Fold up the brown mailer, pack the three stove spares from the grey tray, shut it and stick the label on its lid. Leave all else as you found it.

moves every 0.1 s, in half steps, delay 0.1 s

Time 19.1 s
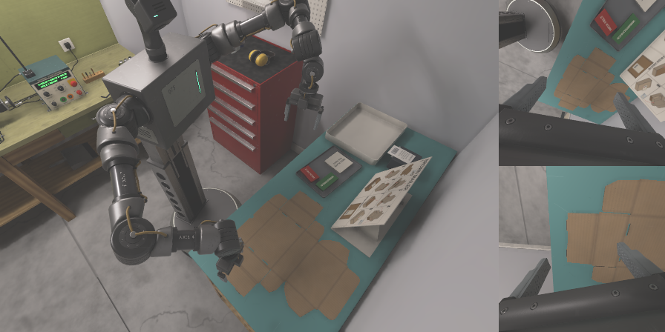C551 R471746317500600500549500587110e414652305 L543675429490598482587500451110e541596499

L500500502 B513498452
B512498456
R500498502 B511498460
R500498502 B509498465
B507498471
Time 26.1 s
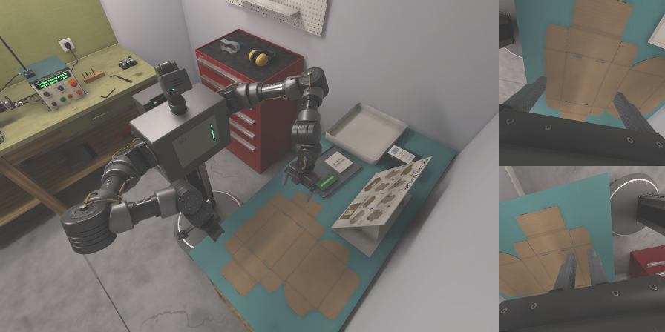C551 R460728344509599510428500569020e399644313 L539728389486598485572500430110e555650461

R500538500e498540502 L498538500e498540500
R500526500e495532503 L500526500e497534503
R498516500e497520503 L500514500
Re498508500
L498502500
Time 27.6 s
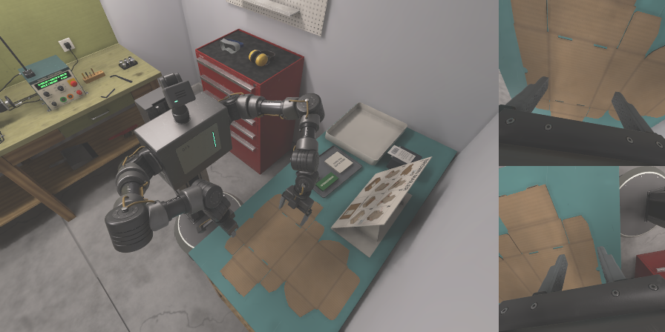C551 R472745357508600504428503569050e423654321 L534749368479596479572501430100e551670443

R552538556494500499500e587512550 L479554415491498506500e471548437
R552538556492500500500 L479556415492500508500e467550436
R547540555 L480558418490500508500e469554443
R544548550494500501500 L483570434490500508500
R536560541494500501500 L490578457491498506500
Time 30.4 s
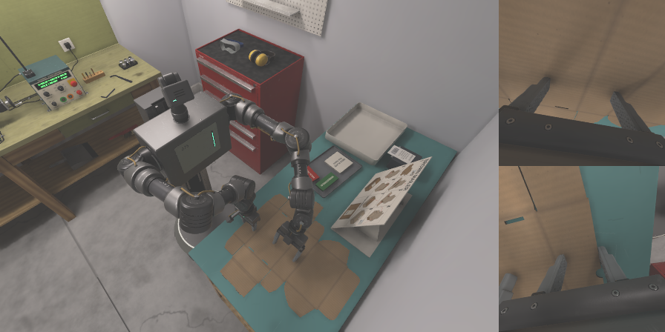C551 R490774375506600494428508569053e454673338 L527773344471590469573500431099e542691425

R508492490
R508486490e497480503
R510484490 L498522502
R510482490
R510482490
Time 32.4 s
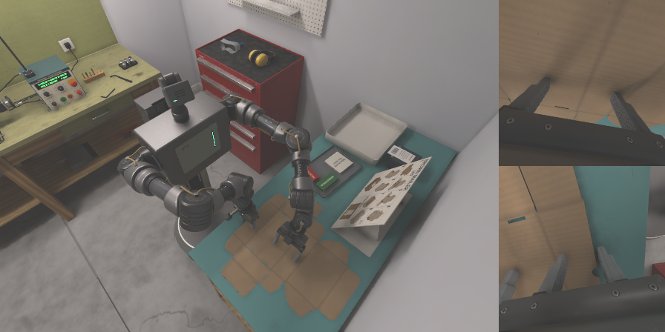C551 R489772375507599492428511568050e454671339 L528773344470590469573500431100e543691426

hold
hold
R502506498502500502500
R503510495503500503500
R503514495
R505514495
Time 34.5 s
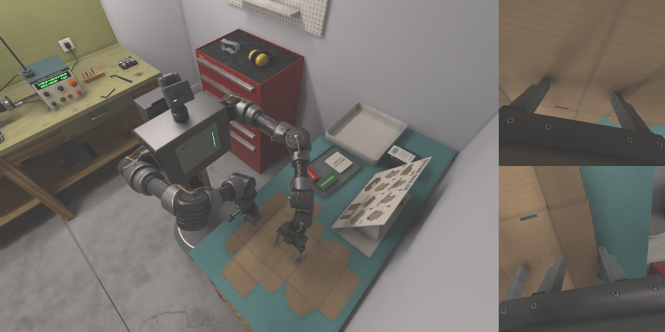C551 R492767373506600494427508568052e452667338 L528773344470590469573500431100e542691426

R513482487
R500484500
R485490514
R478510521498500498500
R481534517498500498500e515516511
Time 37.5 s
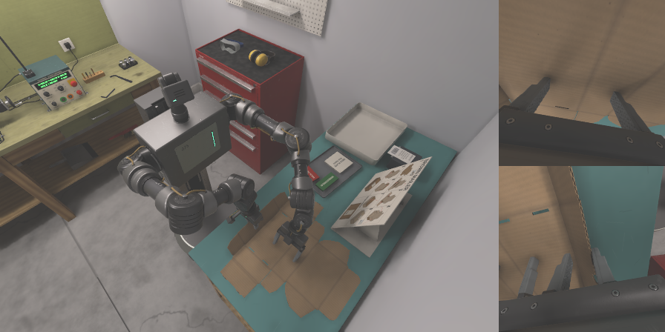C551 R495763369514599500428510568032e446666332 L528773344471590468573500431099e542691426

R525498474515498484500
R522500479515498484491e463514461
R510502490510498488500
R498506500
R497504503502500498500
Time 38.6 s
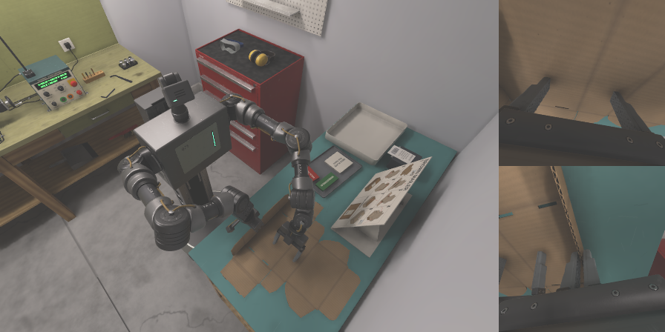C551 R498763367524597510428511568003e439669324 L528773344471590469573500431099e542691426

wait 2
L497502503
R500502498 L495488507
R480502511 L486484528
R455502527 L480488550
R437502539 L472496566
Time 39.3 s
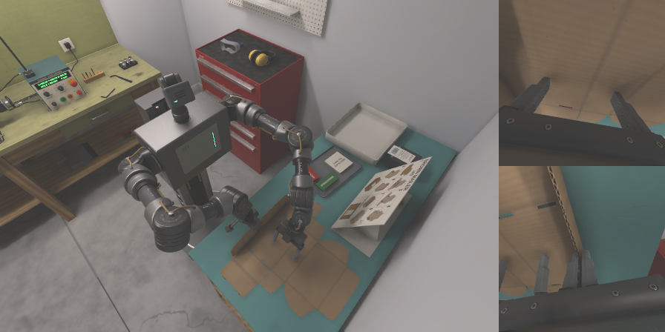C551 R496763368525596509428512568003e439669324 L526772347471591470573500431100e544689427

R435502539503502503500 L470500568500502500500e536490551
R435502537 L470502568
R440502534 L473504561
R460502523500500502500e501488504 L483510541
R486500509502500502537e498496500 L492518518
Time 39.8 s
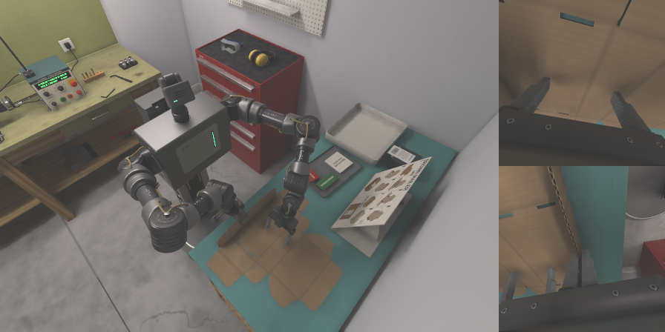C551 R481763377525596509429512569003e437668323 L519772363471591469572500431100e553687440

R515496484509498496500e472512476 L498522502
R537492463519498492500e444530451 L500522500
R545494453526498486500e427544441 L500522500
R545500453528498488500e430550446 L500522500
R545512455523500495500e458546466
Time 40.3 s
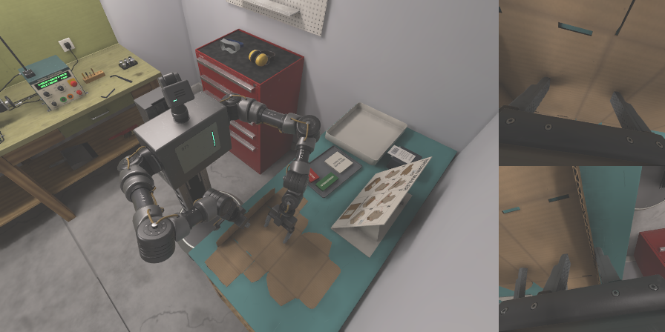C551 R486762371531592524428506569041e425674314 L519773364470590469572500431100e554689442

R540520458515500503500e484532485
R513504475505500505500
R480480494499500504500
R460472515493502506500
R459480528490500508500
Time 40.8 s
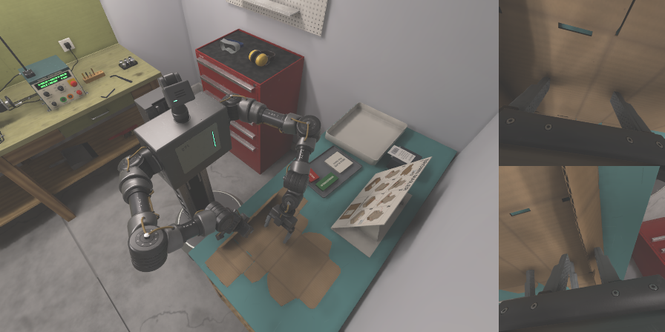C551 R487761368528591529428500569040e422677312 L519773364470590469572500431100e554689442

R462488531488500509500
R468490532488500511500 L500518500
R471482527488500511500 L500502500
R477474517490500510510e524448532 L505488495502502500508
R493462479494500508500 L530486471
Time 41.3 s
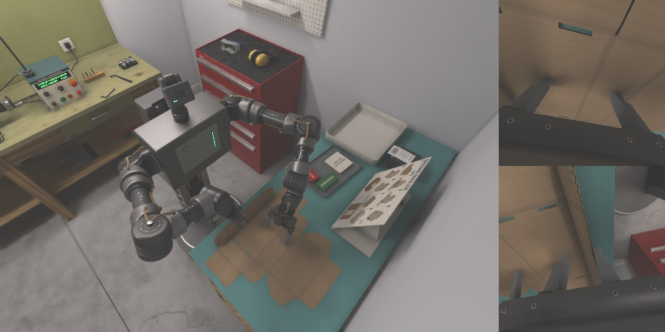C551 R478757375521596520428501570040e427668317 L519773364470591470572500431100e554689442

R507458441497498503500 L556490446
R520468405496488499500 L545508453
R524488390493474497500 L521518475
R530500387487452495500 L505524495500500498500
R533504392480434492500e492492500 L502520502
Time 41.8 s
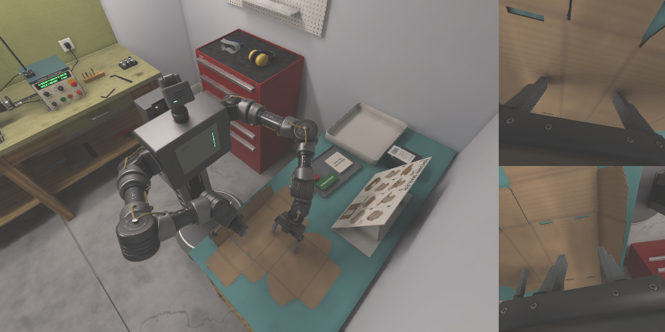C551 R481750357518597517421504561050e420662315 L527773356470591470572500430107e551689436

R541510392475422491500e510488510 L501522504
R550516392476418493500e528494516
R557524397478418495500e544504521
R560526402478420495500e553506527
R564528404479418497500e562520529
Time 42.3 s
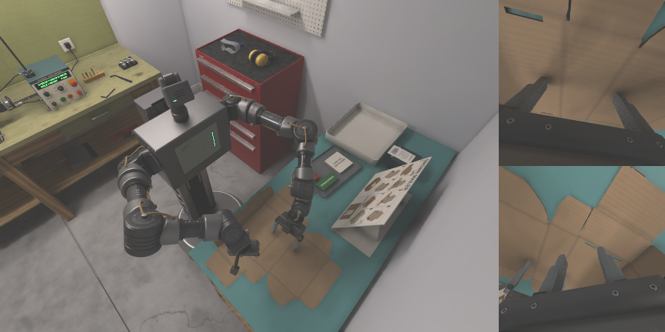C551 R492754331514598510401515498050e424661317 L527773355470590469572500430107e551690436

R567530405477420497500e566536528
R570536408479418499500e572560529
R569544413480422500500e578574536
R569556425486442501500e586594546
R566564440492468500500e590600562
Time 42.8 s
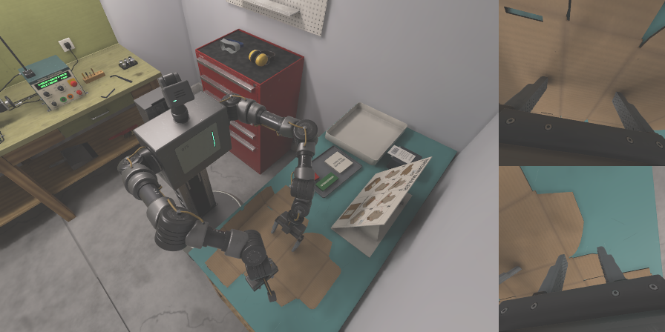C551 R509763307511599502427510432050e445676327 L527773355470590469572500430107e551690436

R545550465496488499500e562576550
R523524485496496499500e527532527
Re503506505
hold
R504502499500500500500
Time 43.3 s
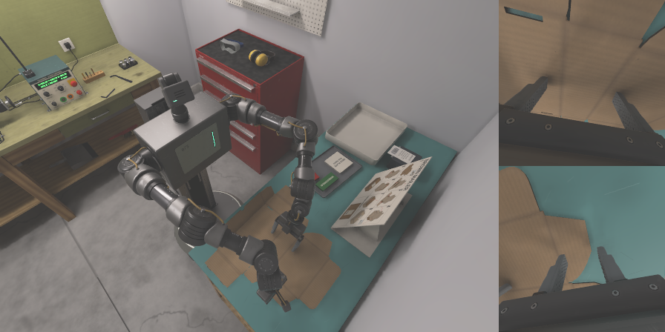C551 R515769303511599501431509428050e453685333 L527773355470590469572500430107e551690436

hold
hold
R509520496
R517534494500498500500
R518536496
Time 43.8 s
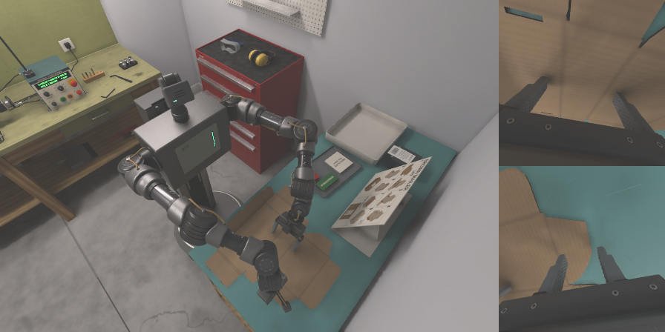C551 R516772302511599501432509428050e455689336 L527773355470590469572500430107e551690436

R512524499
R512512506
R512506510
R512502510
R507500505
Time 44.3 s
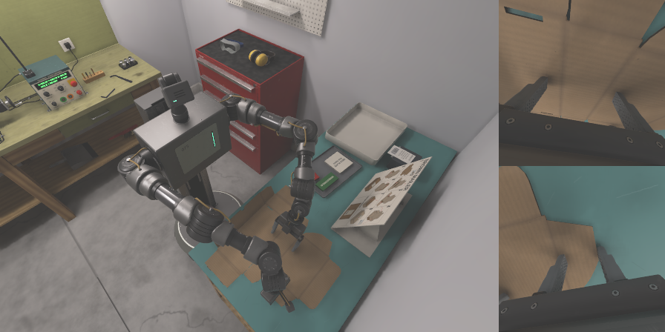C551 R518774303511599501432508427051e457692338 L527773355470590469572500431107e551690436

R507496503
R507492503
R507488505
R507486505
R507484505
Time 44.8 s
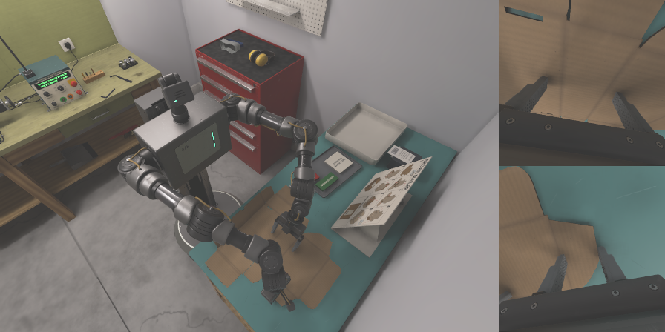C551 R519772303511599500432508427051e458691339 L527773356470590469572500431107e551690436

R508484506
R510484506
R510486508
R510486510
R510486510
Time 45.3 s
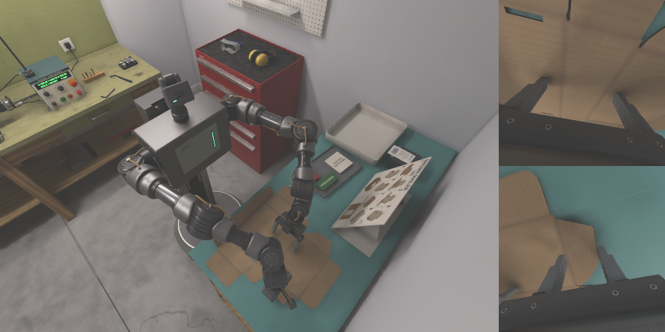C551 R519768304511599500432508427051e458689339 L527773356470590469572500431107e551690436

R511486512
R510486510504500499500
R497486497512498491500
R486488483521498483500
R476504468523498476500
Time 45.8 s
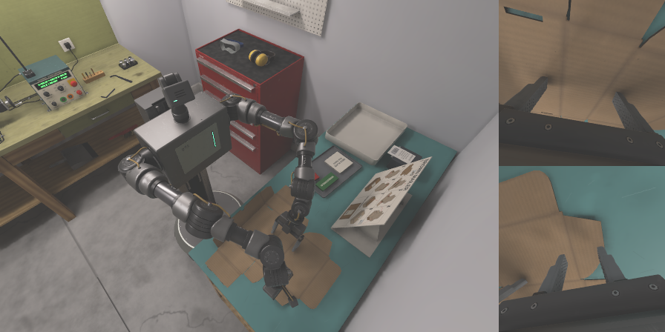C551 R520765305514599505433513427050e457686339 L527773356470590469572500431107e551690436

R480524476525498476500
R493536489525498476500
R503532497524498478500
R504522501515498486500
hold
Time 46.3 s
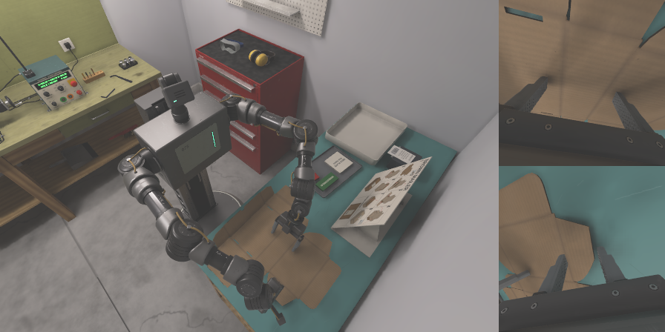C551 R517770302532591524439540431050e443690323 L527773356470590469572500431107e551690436

R502502500502500498500
hold
hold
hold
R512506506
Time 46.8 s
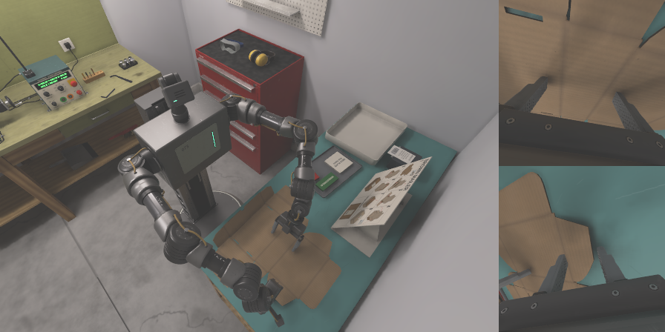C551 R517770302534591526440542432050e441691322 L527773356470590469572500431107e551690436

R517506511
R517502513
R512494508
R512484508502498500497
R512476510500498500500
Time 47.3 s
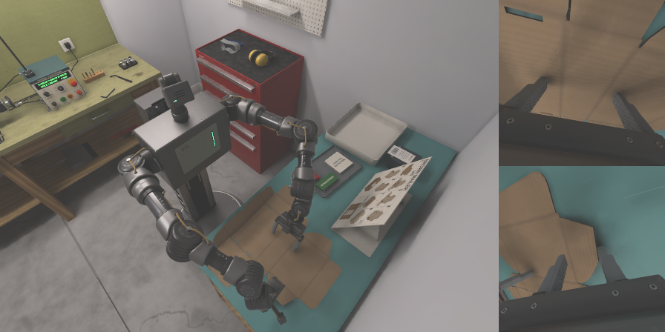C551 R519769303534591525439541432051e443692323 L527773356470590469572500431107e551690436

R513478513498498502500
R516484515497500505480
R518492516497500505500
R520496518495500505485
R521500520495500505500
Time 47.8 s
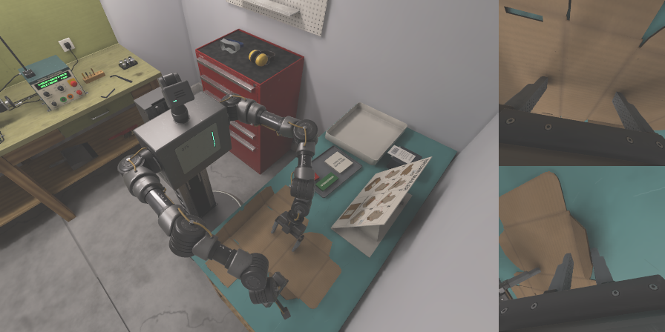C551 R522765307531593522438537431021e447688327 L527773356470590469572500431107e551690436

R520502518495500505492
R510504506
R499508494
hold
hold
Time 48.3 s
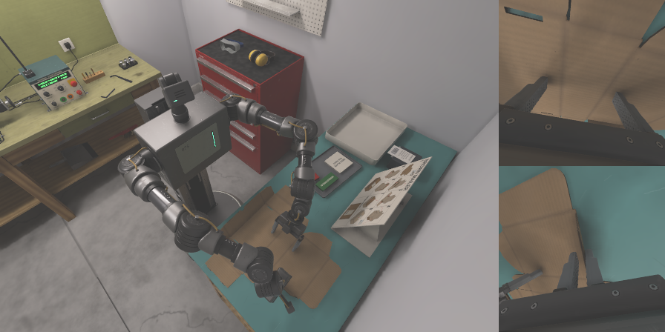C551 R523765308529594520437534430013e449687329 L527773356470590469572500431107e551690436

hold
R502502500500500500487
hold
hold
hold
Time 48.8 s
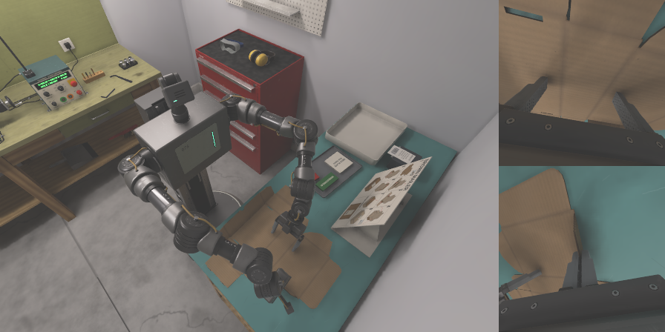C551 R523765308529594520437534430002e449687329 L527773356470590469572500431107e551690436

L501506512498502502460
L504476526494502508460e529486545
L509462551487500513460
L514464573481498517460
L518486590478498519460
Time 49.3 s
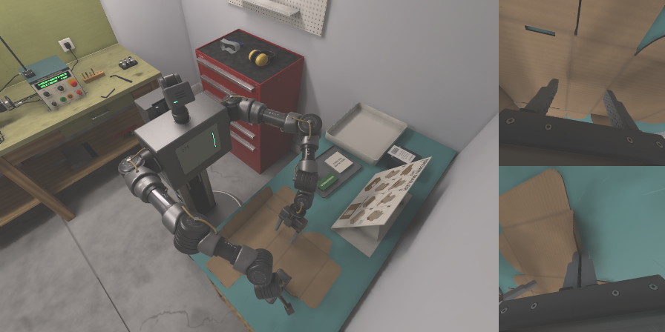C551 R523765308529594521437535430002e449688329 L529768364464585462573500431060e559689451

L520496596478500521470
L521506594480500521500
L518518588482500518500e523540620
L513528569487500513500e512534588
L506528536e503520540
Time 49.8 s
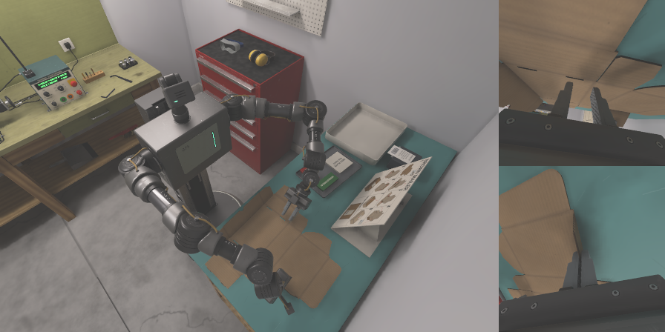C551 R523765308529594520437534430002e449687329 L533770386453572449573499432030e566698481

L502526510
L500522498
L500522500
hold
hold
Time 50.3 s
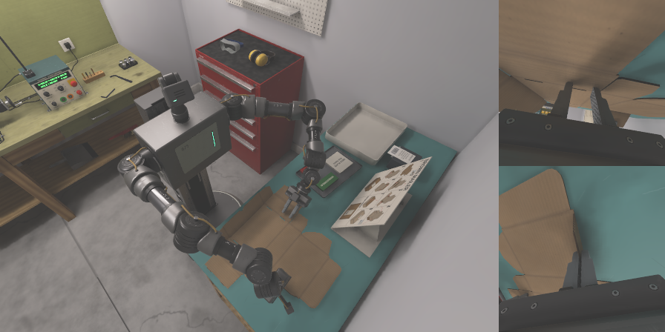C551 R523765308529594520437535430002e449687329 L533773387451570448573499431030e566700482

R496492499498500490500
R492474500496498474500
R482456502497494451500e346508389
R474444504500490436500e317538389
R465438510501484424500
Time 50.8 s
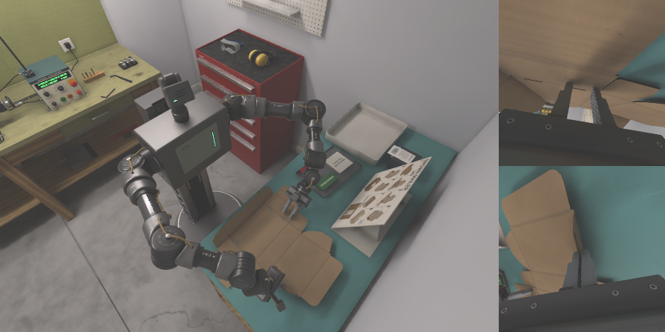C551 R520759309553582519451549428002e423689310 L533773387451569447573499431030e566701483

R458434516499476414500
R452434523496468409500
R445436531490460408500
R441442538482456412500
R440452542477452415500
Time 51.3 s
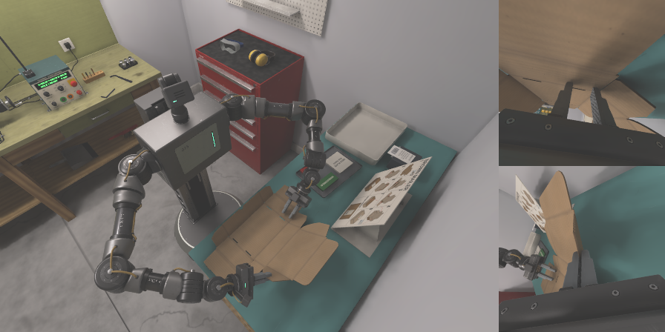C551 R510745313588535533505560420002e390705302 L533773387451569447573499431030e566701483

R439462549470448421500
R438470551465448426500
R437482555460448433500
R437490557456448440500
R441500556454452449500
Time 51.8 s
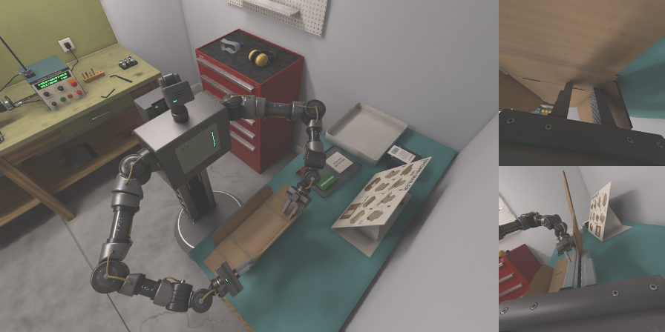C551 R493737326574494567567509426002e379718304 L533773387451570447573499431030e566701483

R445508555453456455500
R448516553454460461500
R452524550456464467500
R459532544459470474500
R465536537465474481500
